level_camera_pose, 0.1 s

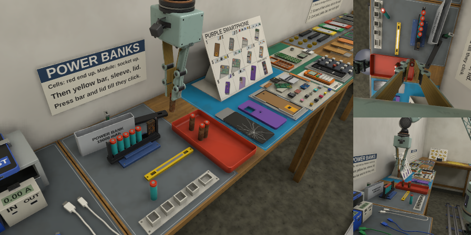R 1 416 670, -2 100 -1, -66 0 75, 16. Camera 597, 2 61 79, 100 -3 0
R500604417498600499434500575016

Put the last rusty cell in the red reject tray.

R511606424500600500434500575000
